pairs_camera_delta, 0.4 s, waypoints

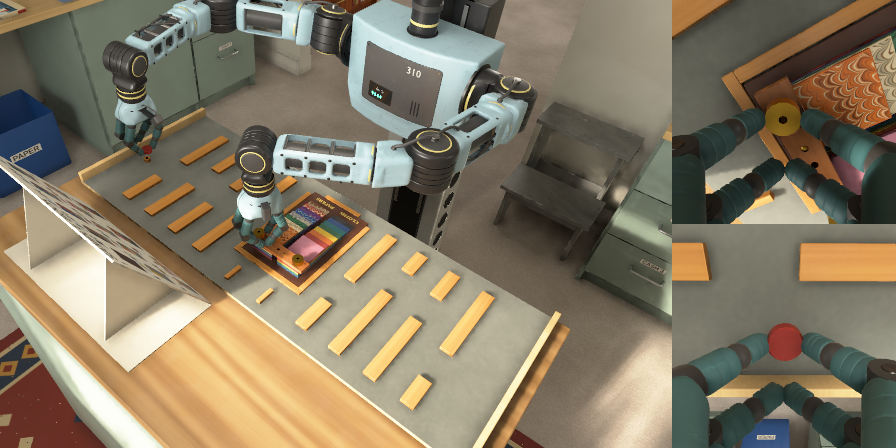R -463 -192 1248, -13 66 74, -61 54 -58, 18, tips 18 -16 131, 19 18 131, -19 6 127, -19 -7 127. L -152 25 1076, -6 70 71, 92 -24 31, 22, tips 19 18 131, 19 -20 131, -19 -7 127, -19 9 127. Base. Camera 862, 6 -70 -71

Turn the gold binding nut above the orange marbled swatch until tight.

R: position x=+0 y=+0 z=+0 rotation rx=+0.0 ry=+0.0 rz=+0.0 grip=-15 thumb thumb_x=+0 thumb_y=+11 thumb_z=-4 index index_x=+0 index_y=-17 index_z=-7 middle middle_x=+0 middle_y=-4 middle_z=-2 ring ring_x=+0 ring_y=+4 ring_z=-2 | L: position x=+12 y=-10 z=+11 rotation rx=+3.6 ry=-41.1 rz=-42.0 grip=+5 thumb thumb_x=+0 thumb_y=+4 thumb_z=+0 index index_x=+0 index_y=-2 index_z=-1 middle middle_x=+0 middle_y=-11 middle_z=+2 ring ring_x=+0 ring_y=+10 ring_z=+2 | base forward=+0 left=+0 turn_left=+0.0
